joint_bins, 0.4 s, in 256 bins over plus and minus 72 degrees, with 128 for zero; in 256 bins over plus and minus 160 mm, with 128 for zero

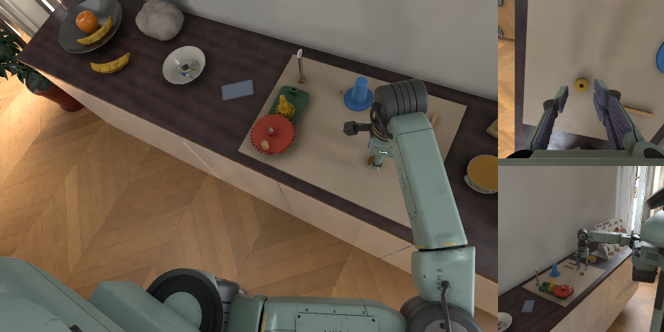R joints 70 92 -83 105 -86 96 -70, 695 -144 62, 0 0 -100, 96 27 0, 44. Torso joints 589. Base. Camera 368 -155 816, 20 35 -92, 48 -85 -21

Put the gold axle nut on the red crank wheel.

128 125 124 129 124 125 128 93 128 128 128 128
